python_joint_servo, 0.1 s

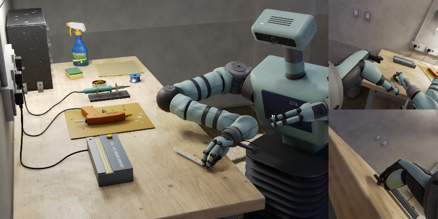R joints 100 38 -82 124 47 -131 142, 565 3 898, 74 -2 -68, 68 11 73, 0, tips 12 34 103, 17 44 105, 2 43 105. L joints -15 104 59 135 105 -30 96, 455 166 1064, 10 -88 -46, -99 -7 -9, 81, tips 13 10 103, 18 -89 104, 3 -89 105. Torso joints 104. Camera 1464 753 1551, -64 -67 -38, -72 70 -1
right.servo_j([1.753, 0.670, -1.438, 2.172, 0.827, -2.294, 2.470])
right.gripper.move(0.000)
right.move_thumb(0.012, 0.034, 0.103)
right.move_index(0.017, 0.044, 0.105)
right.move_middle(0.002, 0.043, 0.105)
left.servo_j([-0.266, 1.808, 1.026, 2.351, 1.841, -0.529, 1.667])
left.gripper.move(0.081)
left.move_thumb(0.013, 0.010, 0.103)
left.move_index(0.018, -0.089, 0.104)
left.move_middle(0.003, -0.089, 0.105)
torso.move(0.104)

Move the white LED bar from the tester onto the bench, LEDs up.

right.servo_j([1.755, 0.672, -1.435, 2.172, 0.829, -2.292, 2.467])
right.move_thumb(0.011, 0.045, 0.099)
right.move_index(0.017, 0.036, 0.102)
right.move_middle(0.003, 0.039, 0.103)
